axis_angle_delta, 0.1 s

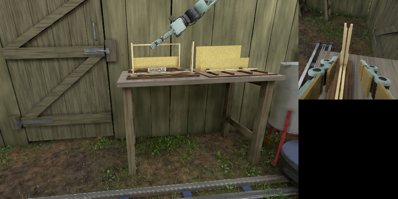R 1001 -661 1030, 79 -21 -58, -25 -97 1, 50. Base. Camera 1434 490 1007, -31 -90 -30, -94 33 -3

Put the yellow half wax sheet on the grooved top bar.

position: -5.4 0.6 1.8; rotation: 0.33 0.91 0.23 2.2
base: 0.0 0.0 0.0
